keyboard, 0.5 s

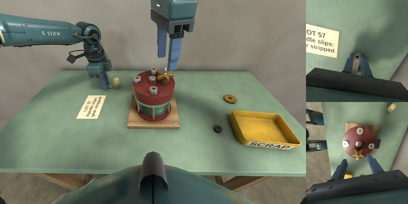R 34 146 293, 1 100 0, -30 0 95, 60. L -210 343 440, 1 100 0, 0 0 100, 21. Base. Head 0 46. Camera 355, 0 72 70, 100 0 0

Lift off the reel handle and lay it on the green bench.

R> d1 f33 e1 L> x21
